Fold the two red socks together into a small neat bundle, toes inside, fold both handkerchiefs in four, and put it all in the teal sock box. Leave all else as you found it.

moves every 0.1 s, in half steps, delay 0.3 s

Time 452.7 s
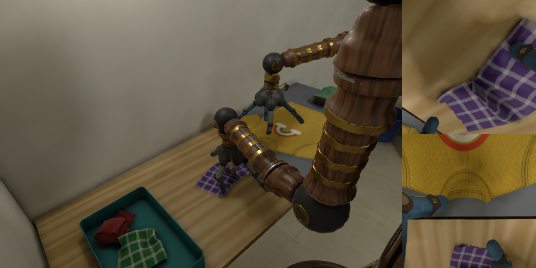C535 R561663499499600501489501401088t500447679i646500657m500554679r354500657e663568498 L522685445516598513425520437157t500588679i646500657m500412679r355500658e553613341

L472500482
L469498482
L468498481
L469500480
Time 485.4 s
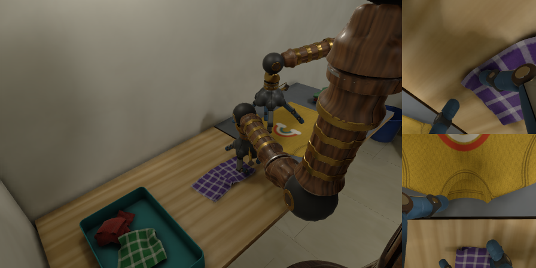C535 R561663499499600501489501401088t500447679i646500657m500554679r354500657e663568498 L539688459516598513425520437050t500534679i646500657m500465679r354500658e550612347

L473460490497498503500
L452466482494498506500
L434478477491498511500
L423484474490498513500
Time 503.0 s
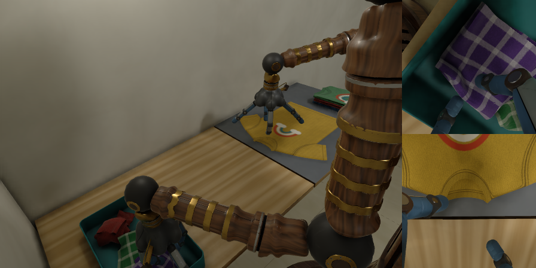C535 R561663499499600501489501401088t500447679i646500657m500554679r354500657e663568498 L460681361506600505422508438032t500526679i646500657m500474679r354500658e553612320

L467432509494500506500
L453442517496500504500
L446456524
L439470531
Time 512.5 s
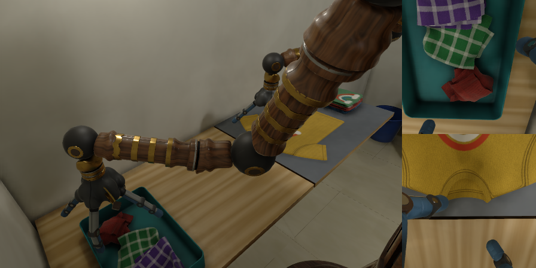C535 R561663499499600501489501401088t500447679i646500657m500554679r354500657e663568498 L420658377500600500494500400177t500599679i646500657m500402679r354500658e523601373

L486496505511486503500
L474496511524476505500
L463496516534466506500
L456494520539460509500
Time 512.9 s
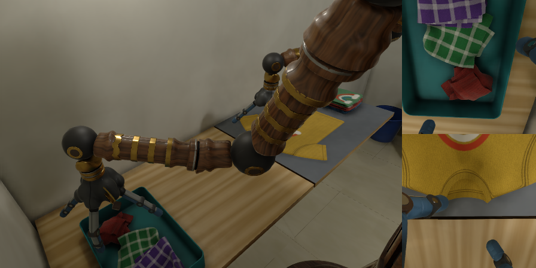C535 R561663499499600501489501401088t500447679i646500657m500554679r354500657e663568498 L419658378499600503497503400177t500599679i646500657m500402679r354500658e523601373

L456494523539458509500e490486524
L459498520539460509500e494488523
L464504520535464508500e500492517
L476522512525474506500e501498507
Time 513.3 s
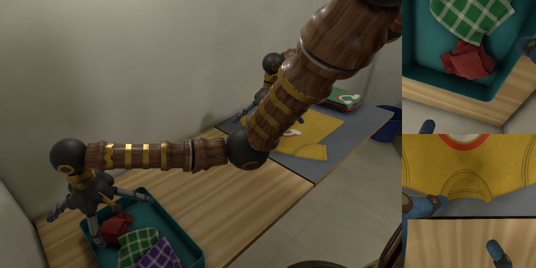C535 R561663499499600501489501401088t500447679i646500657m500554679r354500657e663568498 L410657383490596526522528406177t500599679i646500657m500402679r354500658e520599376

L486540505514486506500e503502500
L494552500506494503500
L500554500
L501548499
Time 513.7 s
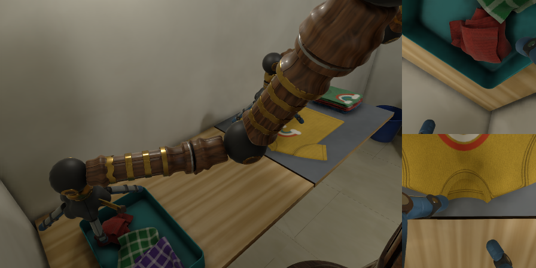C535 R561663499499600501489501401088t500447679i646500657m500554679r354500657e663568498 L402660387478588543540548422177t500599679i646500657m500402679r354500658e519597380

L500538500
L500522506
L497512511
L494504517
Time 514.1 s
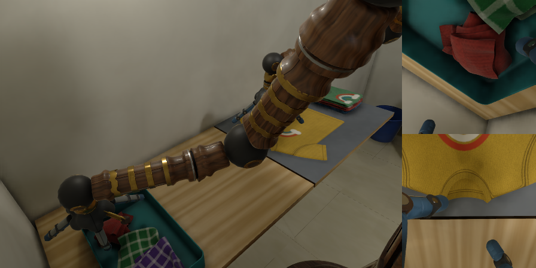C535 R561663499499600501489501401088t500447679i646500657m500554679r354500657e663568498 L401671388477587544541550424177t500599679i646500657m500402679r354500658e519598377

L493500518
L493496518
L493496515e490488515
L493498515
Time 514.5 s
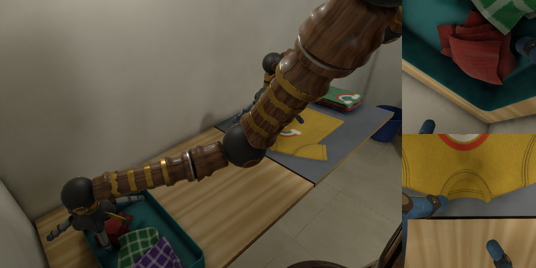C535 R561663499499600501489501401088t500447679i646500657m500554679r354500657e663568498 L400674391477587544541550424177t500599679i646500657m500402679r354500658e518598377

L493498518
L494498520
L494498520
L495500518
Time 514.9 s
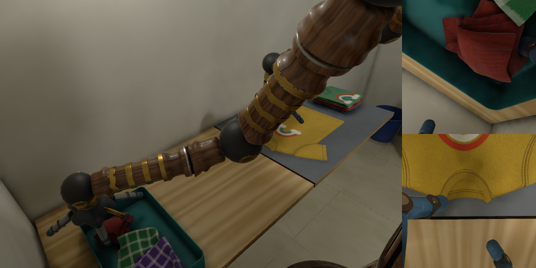C535 R561663499499600501489501401088t500447679i646500657m500554679r354500657e663568498 L398674395477587544541550423177t500599679i646500657m500402679r354500658e517596380

L495498518
L497498520
L495498521
L497498520
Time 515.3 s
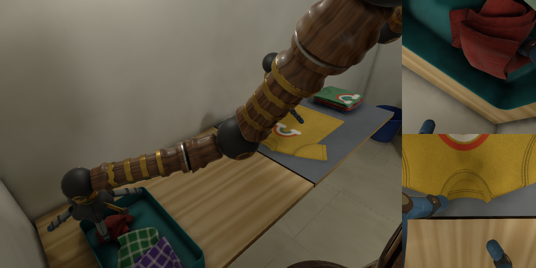C535 R561663499499600501489501401088t500447679i646500657m500554679r354500657e663568498 L397674399477587544541549423178t500599679i646500657m500402679r354500658e515595381

L497498517
L498500513
L498500507
hold
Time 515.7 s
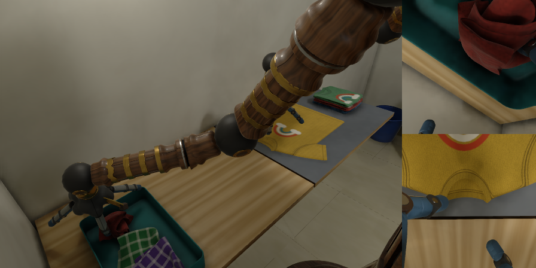C535 R561663499499600501489501401088t500447679i646500657m500554679r354500657e663568498 L395674403477587544541549423178t500599679i646500657m500402679r354500658e514594383

hold
hold
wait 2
L504498496
L506496492
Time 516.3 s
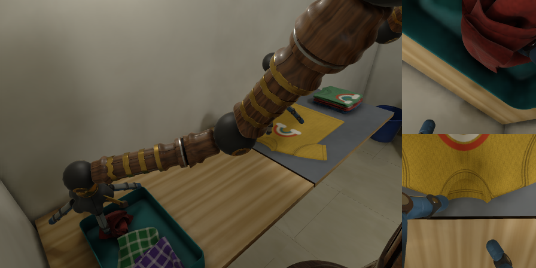C535 R561663499499600501489501401088t500447679i646500657m500554679r354500657e663568498 L395674405477587543541549423178t500599679i646500657m500402679r354500658e514593383

L507496485
L508494479501498501500e503500500
L509494475
L510492476
L512490472
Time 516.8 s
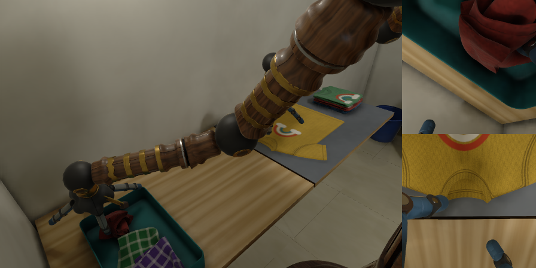C535 R561663499499600501489501401088t500447679i646500657m500554679r354500657e663568498 L396673404477587543541549423177t500599679i646500657m500402679r354500658e515594383

L512484472
L515480469
L515474469
L515464469
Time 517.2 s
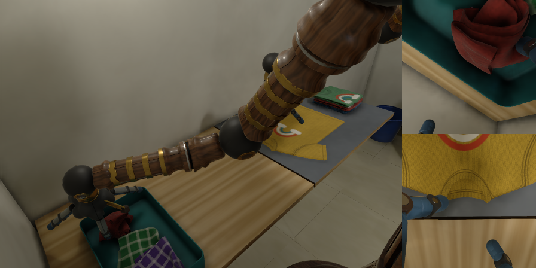C535 R561663499499600501489501401088t500447679i646500657m500554679r354500657e663568498 L398672398476587544541550424177t500599679i646500657m500402679r354500658e517595381

L518456469e506502503
L522448474499504499500
L525446476493508498500
L536460477482518495500
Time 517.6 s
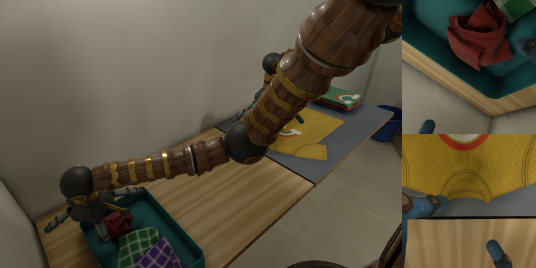C535 R561663499499600501489501401088t500447679i646500657m500554679r354500657e663568498 L400666392475587544541550424177t500599679i646500657m500402679r354500658e520597379

L546478478472530491500
L554494478462538489500
L558502477459542489500e509508486
L560504479459542489500
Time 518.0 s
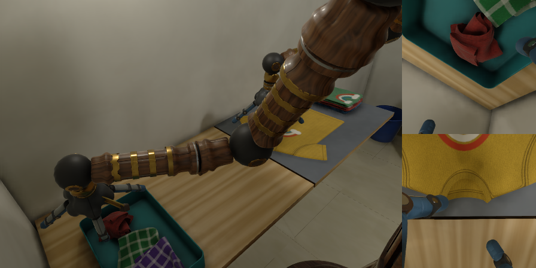C535 R561663499499600501489501401088t500447679i646500657m500554679r354500657e663568498 L406656386479590539537544418177t500599679i646500657m500402679r354500658e523599378

L556504483462538489500
L541504485470528492500
L527502491480518494500
hold
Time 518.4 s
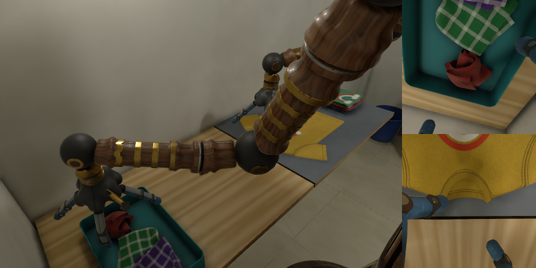C535 R561663499499600501489501401088t500447679i646500657m500554679r354500657e663568498 L419656381494599516512516402177t500599679i646500657m500402679r354500658e526602374

L504500499
hold
hold
L490498504504496502500
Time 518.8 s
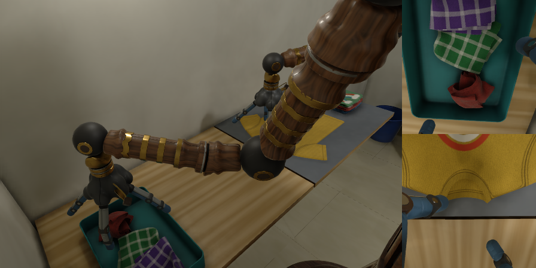C535 R561663499499600501489501401088t500447679i646500657m500554679r354500657e663568498 L425657378499600500498500400177t500599679i646500657m500402679r354500658e528603371

L477496514511490503500
L454492527524482505500
L437490538532474508500e458470543
L425488547537470509500e455466546
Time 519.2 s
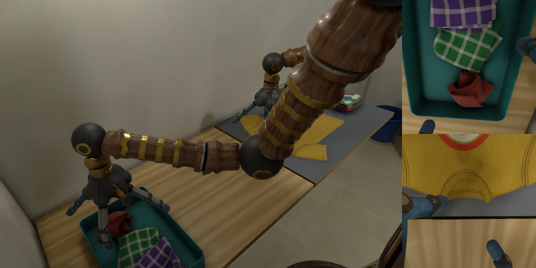C535 R561663499499600501489501401088t500447679i646500657m500554679r354500657e663568498 L424657379499600503500503400177t500599679i646500657m500402679r354500658e528603372

L421490548539468509500e457466539
L421490548541466511500e458468532
L425492547539468509500e465470528
L440504538531474509500
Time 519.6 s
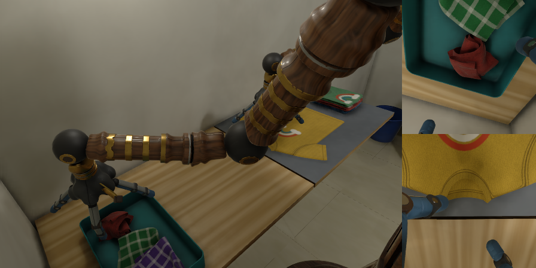C535 R561663499499600501489501401088t500447679i646500657m500554679r354500657e663568498 L409655389492596525518527405177t500599679i646500657m500402679r354500658e520597380

L454522530524480508500
L473542521514488506500
L487554512506494503500
L496558507
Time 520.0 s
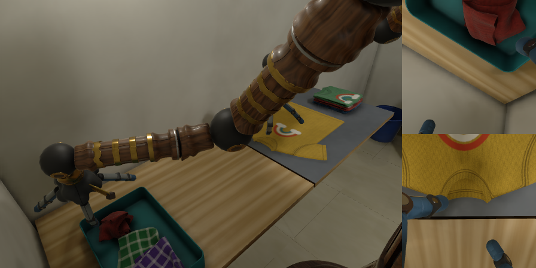C535 R561663499499600501489501401088t500447679i646500657m500554679r354500657e663568498 L394655400479586546535550421177t500599679i646500657m500402679r354500658e511591385

L499554501e490498493
L500544500e492498497
L503532500e493498496
L503526497
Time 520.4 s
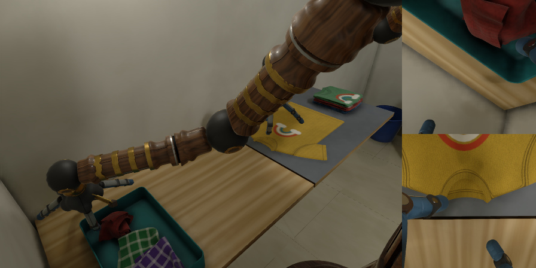C535 R561663499499600501489501401088t500447679i646500657m500554679r354500657e663568498 L390667403476584549538554425177t500599679i646500657m500402679r354500658e509591383

L504520499
L506514500499502501500
L510508504500504500500
L517502509500510500500
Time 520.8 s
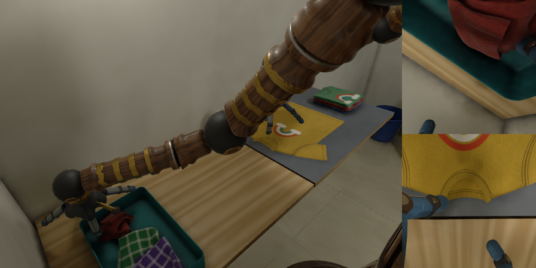C535 R561663499499600501489501401088t500447679i646500657m500554679r354500657e663568498 L390674403476584549537554425177t500599679i646500657m500402679r354500658e508591382

L525502515501516501500
L531502518503520500500
L535502519501522499500t500502499
L535502519503524497500
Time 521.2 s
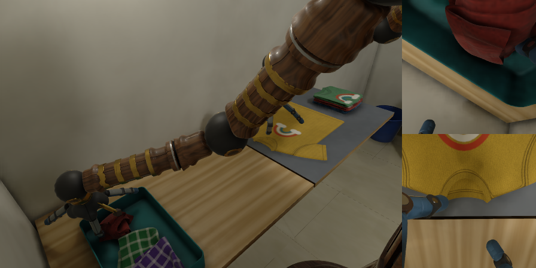C535 R561663499499600501489501401088t500447679i646500657m500554679r354500657e663568498 L392675404478584549533554422176t500598679i646500657m500402679r354500658e508591381

L536500521504524499500
L535500519504522499500t500502500
L535502519504520499500e500500503
L534502518503516497500e503500506
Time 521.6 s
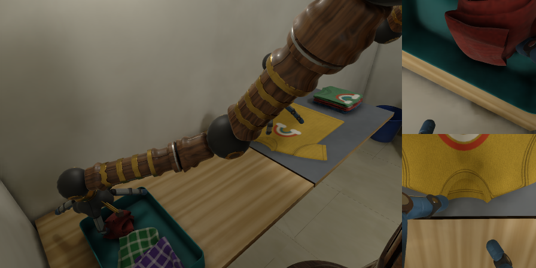C535 R561663499499600501489501401088t500447679i646500657m500554679r354500657e663568498 L399675408487585552519553418177t500598678i646500657m500402679r354500658e509593380

L534502518503514497500e506502503
L534502518504512499500e507502502
L532502519504512499500t500500501
L532502519503510497500
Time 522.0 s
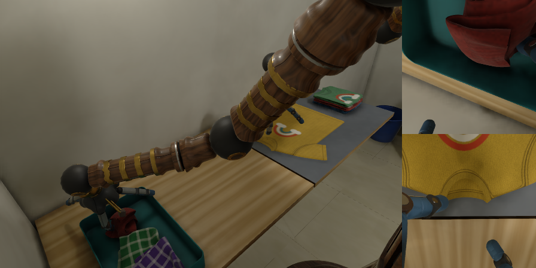C535 R561663499499600501489501401088t500447679i646500657m500554679r354500657e663568498 L406675412495585553506553416178t500600678i646500657m500402679r354500658e511593380

L534504518503510497500t500499501
L534504518504510499500
L534502518506510497500t500498500
L531502518506510497500
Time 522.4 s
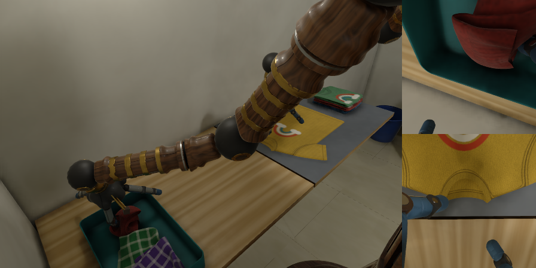C535 R561663499499600501489501401088t500447679i646500657m500554679r354500657e663568498 L412675416500585553498553415179t500600679i646500657m500402679r354500658e514595380

L525502515506508497500
L517498509504506496500t500497501
L511494503
L503486494
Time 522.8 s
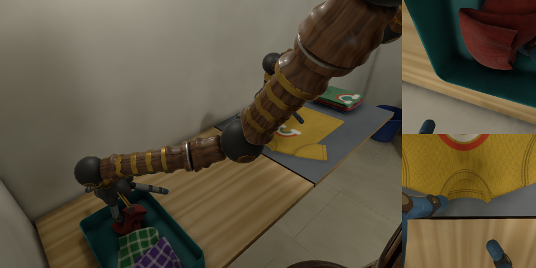C535 R561663499499600501489501401088t500447679i646500657m500554679r354500657e663568498 L418675419504585553491553416179t500600679i646500657m500402679r354500658e517596380

L497478486
L493470481
L491466476t500501500
L491458473t500501499e490492507
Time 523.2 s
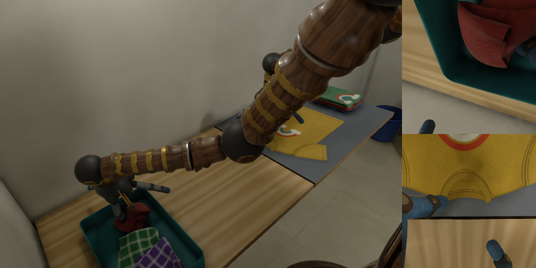C535 R561663499499600501489501401088t500447679i646500657m500554679r354500657e663568498 L419673420506584553490554416176t500597679i646500657m500402679r354500658e518596380

L495450472e494494508
L502440470499500501500e500496506
L509438466494500500500e504500502
L521452455484498501500e516508496
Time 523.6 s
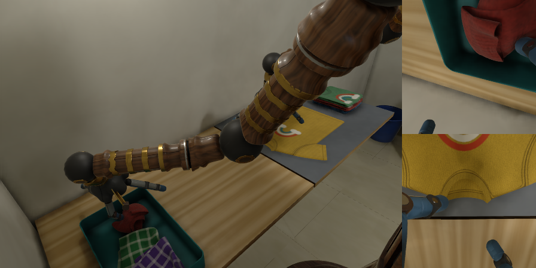C535 R561663499499600501489501401088t500447679i646500657m500554679r354500657e663568498 L417665415506584554491554417177t500598679i646500657m500402679r354500658e517596380

L532470441472496502500
L544488430460494502500
L551502423453494500500
L550508422450494500500
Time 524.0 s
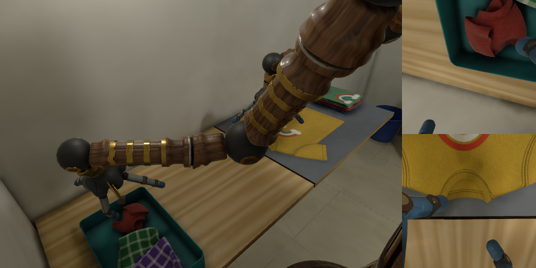C535 R561663499499600501489501401088t500447679i646500657m500554679r354500657e663568498 L420654406504588547491547412177t500598679i646500657m500402679r354500658e520597379

L545510429452494502500e537520467
L534508448463496502500e526514478
L522506465479498501500e513508488
L510504482489500500500
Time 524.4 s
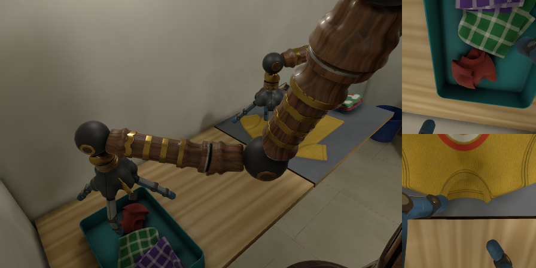C535 R561663499499600501489501401088t500447679i646500657m500554679r354500657e663568498 L430654389501599515496515401177t500598679i646500657m500402679r354500658e530604371

L504500493496500498500
hold
L501500499
hold
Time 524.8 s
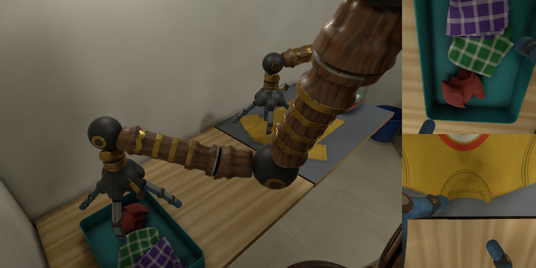C535 R561663499499600501489501401088t500447679i646500657m500554679r354500657e663568498 L433656382499600500497500400177t500598679i646500657m500402679r354500658e535606366

hold
L501500499
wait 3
R504494496t500494500m500506500 L514496500500494500500
R509488492501502501500t500488500m500512500 L530492499501486501500
R516482485503502503500t500484500m500516500 L552488500501474501500
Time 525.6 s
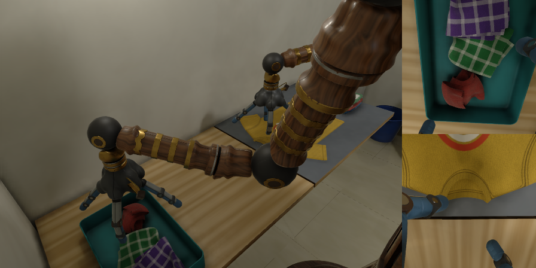C535 R561663499499600501489501401088t500447679i646500657m500554679r354500657e663568498 L433656382500600500497500400177t500598679i646500657m500402679r354500658e535606367

R522476482503502503500t500483500m500518500 L569484500504466502500
R520474481503504503500t500483500m500518500 L574482502506466500500
R520478481503504503500t500486500m500515500 L566484500504468499500
R516480482503502503500 L561486500504468499500
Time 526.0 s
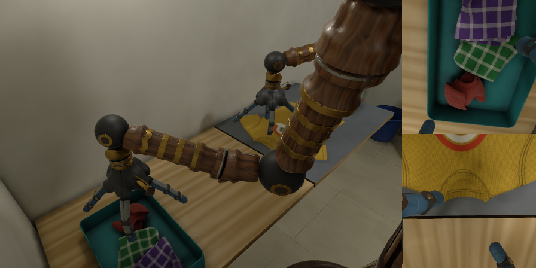C535 R562661498498600502488501401110t500435679i646500657m500564679r354500657e666568498 L439654382499600500508500400177t500598679i646500657m500402679r354500658e539609361

R517478483503502503500t500496500 L565484501504466499500e497502378
R522474479503504503500 L576482502504462499500e500494384
R523472478503504503500 L586480500507458499500e508490398
R526470478504504504500 L595478501507454499500e516490413
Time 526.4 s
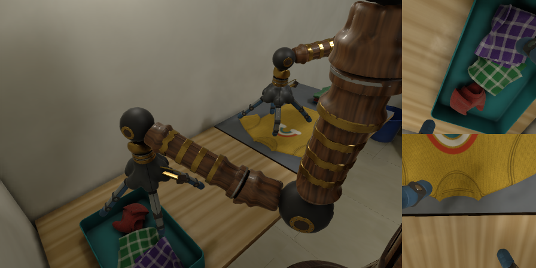C535 R567656494495600504485504401147t500417679i646500657m500583679r354500657e672567497 L454651383497600502533503406177t500598679i646500657m500402679r354500658e545612337

R527468477504504504500 L598478503507452499500e516486424
R527468477503504503500 L593478505506454497500e514486437
R522474479503502503500 L581480503506462497500
R514482486503502500500 L557486501503472497500
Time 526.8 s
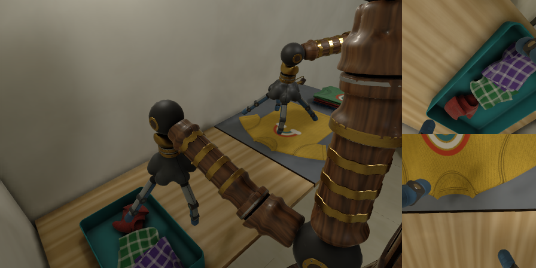C535 R571650490492599507482506402149t500415679i646500657m500584679r354500657e679566495 L471646384494600504561507421177t500598679i646500657m500402679r354500658e546610312

R509490492 L534492501503484497500
R503496494500500500500 L514498500
hold
R500498497
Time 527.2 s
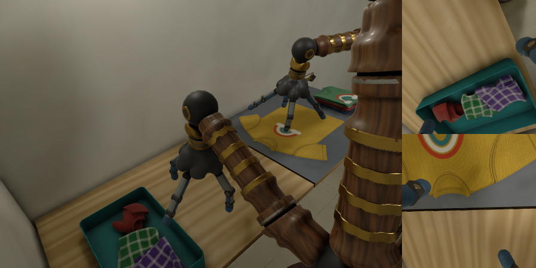C535 R576645486490599510480508402149t500415679i646500657m500584679r354500657e685565494 L488642385492600505581509443177t500598679i646500657m500402679r354500658e549607301

L503500497500500500500
hold
hold
hold
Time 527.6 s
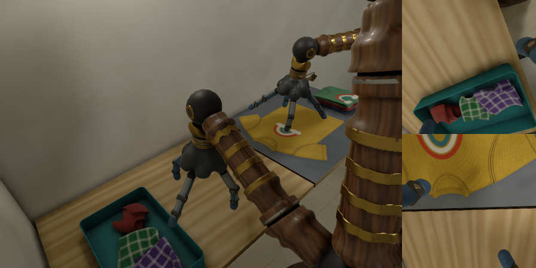C535 R576644486490599510480508402149t500415679i646500657m500584679r354500657e685565494 L490642385493600506583509445177t500598679i646500657m500402679r354500658e550607300

L499498499
hold
hold
hold
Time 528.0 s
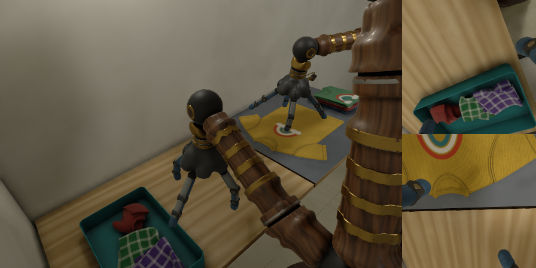C535 R576644485490599510480508402149t500415679i646500657m500584679r354500657e685565494 L490642385493600506583509445177t500598679i646500657m500402679r354500658e550607300

hold
hold
hold
hold
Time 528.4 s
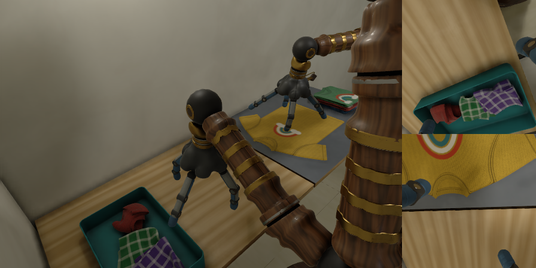C535 R576644486490599510480508402149t500415679i646500657m500584679r354500657e685565494 L490642385493600506583509445177t500598679i646500657m500402679r354500658e550607300

hold
hold
hold
hold
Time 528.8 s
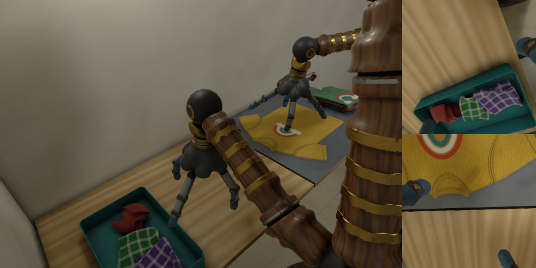C535 R576644485490599510480508402149t500415679i646500657m500584679r354500657e685565494 L490642385493600506583509445177t500598679i646500657m500402679r354500658e550607300

done
